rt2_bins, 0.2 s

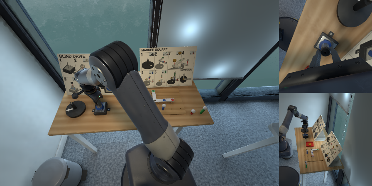R 473 297 101, 0 1 -100, 77 64 1, 34. Head -14 52. Camera 14 136 719, 60 -15 -79, -24 -97 0

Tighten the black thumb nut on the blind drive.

0 128 128 127 128 126 213 176 128 128
